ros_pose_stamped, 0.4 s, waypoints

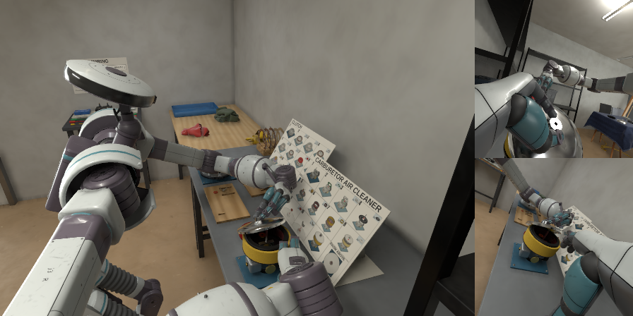R 448 -492 181, 11 23 -97, 45 86 25, 119, tips 21 -39 134, 30 155 135, 6 155 137. L 509 -205 183, -83 -35 -43, -8 84 -53, 12, tips 22 -35 153, 23 -80 154, 9 -55 79. Base. Camera 167 -925 774, 31 85 -43, 94 -34 -1
right_pose: {position: {x: 0.4480, y: -0.4920, z: 0.1810}, orientation: {x: 0.238, y: 0.963, z: 0.124, w: 0.027}}
right_gripper: {position: 0.1190}
right_thumb: {thumb_x: 0.0213, thumb_y: -0.0392, thumb_z: 0.1340}
right_index: {index_x: 0.0297, index_y: 0.1551, index_z: 0.1350}
right_middle: {middle_x: 0.0058, middle_y: 0.1552, middle_z: 0.1365}
left_pose: {position: {x: 0.5090, y: -0.2054, z: 0.1827}, orientation: {x: -0.097, y: -0.840, z: 0.265, w: 0.463}}
left_gripper: {position: 0.0121}
left_thumb: {thumb_x: 0.0224, thumb_y: -0.0348, thumb_z: 0.1527}
left_index: {index_x: 0.0232, index_y: -0.0796, index_z: 0.1542}
left_middle: {middle_x: 0.0087, middle_y: -0.0551, middle_z: 0.0793}
base: {forward: 0.0000, left: 0.0000, turn_left: 0.000}

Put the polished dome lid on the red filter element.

right_pose: {position: {x: 0.4478, y: -0.4919, z: 0.1812}, orientation: {x: 0.237, y: 0.963, z: 0.123, w: 0.027}}
right_thumb: {thumb_x: 0.0216, thumb_y: -0.0396, thumb_z: 0.1335}
right_index: {index_x: 0.0303, index_y: 0.1547, index_z: 0.1355}
right_middle: {middle_x: 0.0059, middle_y: 0.1552, middle_z: 0.1365}
left_pose: {position: {x: 0.5085, y: -0.2096, z: 0.1993}, orientation: {x: -0.063, y: -0.851, z: 0.208, w: 0.477}}
left_gripper: {position: 0.0000}
left_thumb: {thumb_x: 0.0229, thumb_y: -0.0456, thumb_z: 0.1497}
left_index: {index_x: 0.0243, index_y: -0.0699, index_z: 0.1512}
left_middle: {middle_x: 0.0087, middle_y: -0.0561, middle_z: 0.0783}
base: {forward: -0.0001, left: 0.0001, turn_left: 0.000}
